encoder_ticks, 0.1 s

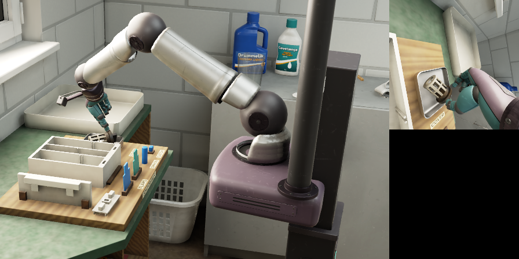R joints 0 62 -27 67 -17 40 39, 636 -266 105, -37 -21 -90, 68 -73 -11, 22, tips 15 21 124, 15 72 126, 7 44 74, -10 40 66, -22 39 59. Torso joints 741. Base. Camera -169 1258 819, 28 -88 -39, -95 -32 4
2052,2752,1739,2811,1849,2504,2489,22,15,21,124,15,72,126,7,44,74,-10,40,66,-22,39,59,741,0,0,2048

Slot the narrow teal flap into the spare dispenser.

2133,2639,1838,2911,1892,2424,2371,18,15,24,124,15,67,126,7,44,74,-10,40,66,-21,40,59,741,0,0,2048
